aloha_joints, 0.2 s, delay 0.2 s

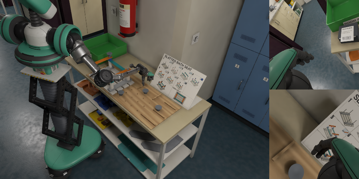R joints -19 46 24 79 57 -45 -13, 357 -607 128, 0 0 -100, 96 -27 0, 62, tips 15 8 124, 23 85 125, 7 85 126, -10 40 66, -21 39 60. L joints 28 121 -54 138 58 -26 54, 328 378 331, 0 0 -100, -100 -1 0, 96, tips 15 12 123, 21 -106 124, 4 -106 125, -13 -107 122, -28 -104 102. Torso joints 420. Base. Camera -978 -984 1220, 72 26 -65, 35 -94 2
[0.497, 2.110, -0.941, 2.405, 1.021, -0.462, 0.942, 1.00, 0.015, 0.012, 0.123, 0.021, -0.106, 0.124, 0.004, -0.106, 0.125, -0.013, -0.107, 0.122, -0.028, -0.104, 0.102, -0.336, 0.797, 0.420, 1.383, 0.996, -0.784, -0.228, 0.65, 0.015, 0.008, 0.124, 0.023, 0.085, 0.125, 0.007, 0.085, 0.126, -0.010, 0.040, 0.066, -0.021, 0.039, 0.060, 0.420, 0.000, 0.000, 0.000]

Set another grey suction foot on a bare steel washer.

[0.498, 2.112, -0.942, 2.406, 1.020, -0.461, 0.942, 1.00, 0.015, 0.012, 0.123, 0.021, -0.106, 0.124, 0.004, -0.106, 0.125, -0.013, -0.107, 0.122, -0.028, -0.104, 0.102, -0.223, 0.744, 0.316, 1.185, 1.036, -0.667, -0.369, 0.65, 0.015, 0.008, 0.124, 0.023, 0.085, 0.125, 0.007, 0.085, 0.126, -0.010, 0.041, 0.066, -0.021, 0.039, 0.059, 0.420, 0.000, 0.000, 0.000]
